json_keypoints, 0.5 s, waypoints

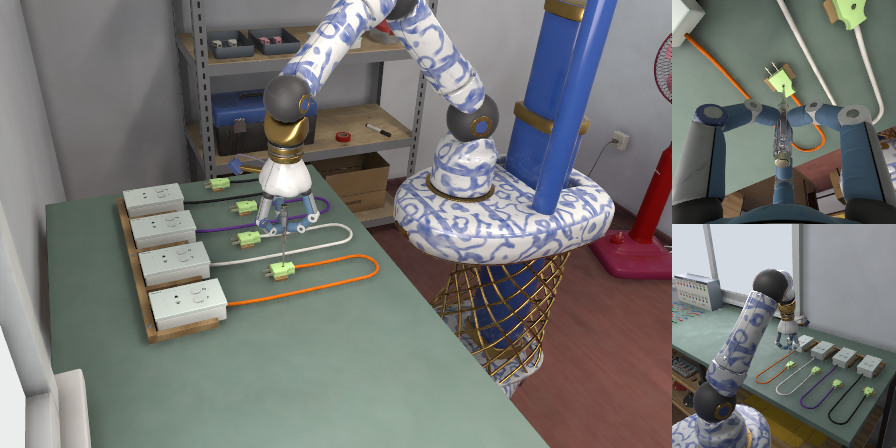R 537 126 98, 1 -1 -100, -92 -40 -1, 9, tips 0 -13 132, 10 6 132, -10 6 131. Base. Camera 831 964 686, -36 -76 -54, -92 40 5
{"arm": {"points": [535.6, 126.9, 218.3, 550.3, 131.5, 98.5, 524.2, 120.0, 98.2], "thumb": [0.0, -12.8, 132.1], "index": [10.0, 6.3, 131.7], "middle": [-10.4, 6.3, 131.5]}, "base": [0.0, 0.0, 0.000]}

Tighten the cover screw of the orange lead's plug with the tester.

{"arm": {"points": [536.6, 127.7, 215.1, 547.0, 123.1, 95.2, 527.7, 128.4, 95.0], "thumb": [0.0, 2.2, 122.0], "index": [-9.0, -7.7, 111.7], "middle": [8.6, -5.7, 113.5]}, "base": [0.0, 0.1, 0.000]}
